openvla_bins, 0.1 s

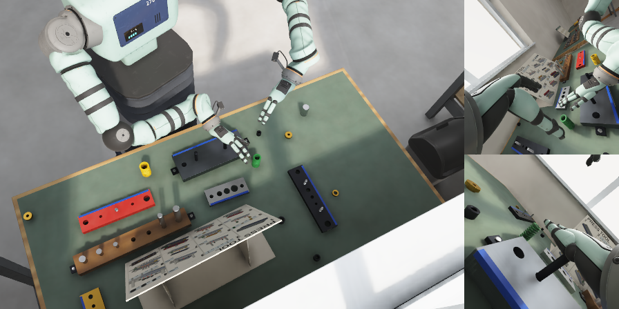R 4 -6 1347, 27 71 65, 61 40 -69, 24, tips 48 87 62, 23 120 81, 4 126 89. L 109 -133 1214, -32 63 71, 40 -59 70, 81, tips 13 10 103, 18 -89 104, 3 -90 105. Base. Camera 1229, 4 -45 -89

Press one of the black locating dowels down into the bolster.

128 128 129 127 128 128 75 128 128 128 128 128 128 128 128 128 128 128 128 128 128 128 255 128 128 128 128 128 128 128 128 128 128 128 128
